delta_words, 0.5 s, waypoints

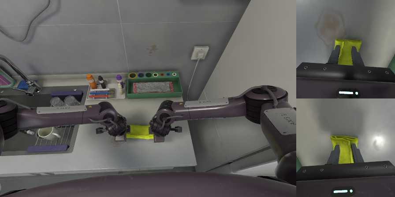R 46 731 274, -2 97 25, 5 25 -97, 30. L -130 732 278, -1 97 25, -5 -25 97, 30. Base. Camera 768, 0 83 56, 100 0 0

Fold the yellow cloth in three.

R right 2 up 16 near 29 tipnear 11 tipright 1 open 6 L right 2 up 15 near 31 tipnear 11 tipright 1 open 6 B500500500
